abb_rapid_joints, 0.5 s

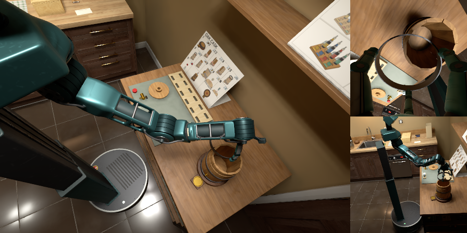R joints 56 54 69 29 -94 143, 446 -450 251, 0 4 -100, -99 16 0, 143, tips 0 -81 154, 68 40 153, -69 40 153. Torso joints 812. Base. Camera 34 -405 925, 43 26 -86, 68 -72 12
MoveAbsJ [56.4,53.6,68.8,29.3,-93.6,142.8], vmax, fine, tool0;
g_MoveTo 143.3;
Set_thumb [0.0,-80.8,153.5];
Set_index [68.4,39.5,152.6];
Set_middle [-69.4,40.1,152.8];
Set_torso [811.5];
Set_base [0.0,0.0,0.0];

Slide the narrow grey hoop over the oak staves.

MoveAbsJ [61.3,53.9,65.5,25.3,-87.6,144.7], vmax, fine, tool0;
g_MoveTo 128.6;
Set_thumb [-1.0,-56.8,157.5];
Set_index [34.4,21.5,155.6];
Set_middle [-35.4,19.1,156.8];
Set_base [0.1,0.0,0.0];
